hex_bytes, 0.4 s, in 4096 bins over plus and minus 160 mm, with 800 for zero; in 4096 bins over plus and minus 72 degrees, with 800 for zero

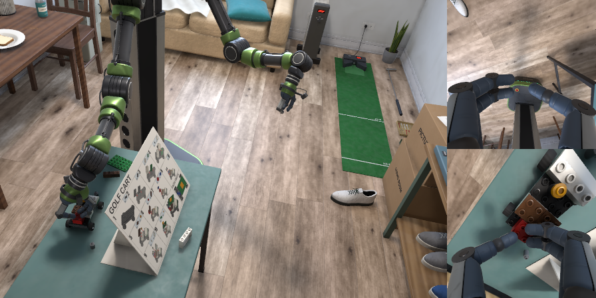R -391 1083 866, -4 100 -5, 77 6 63, 11, tips 0 -14 129, 12 14 129, -12 14 130. L 372 980 1453, 0 100 0, -58 0 -82, 20, tips 0 19 129, 12 -18 131, -12 -18 131. Base. Camera 1142, 7 64 76, 99 -10 0

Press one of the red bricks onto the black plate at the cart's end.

7DD7CA775800800800E968006FB8B28008C685A8008C685F80480B802800800800D64800800800800800800800800800800800800
